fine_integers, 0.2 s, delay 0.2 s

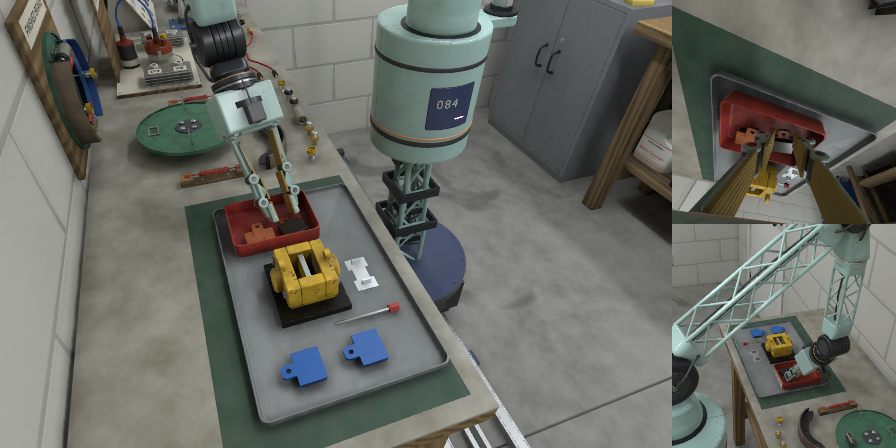R 329 -501 41, 55 15 -82, -26 97 0, 36. Base. Camera 1028 -633 637, -69 25 -68, 34 94 1
32949,-50093,4126,-3332,25127,1103,3566,0,0,0

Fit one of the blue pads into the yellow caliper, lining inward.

35513,-50023,10942,-3042,26119,201,3567,-9,-1,-2
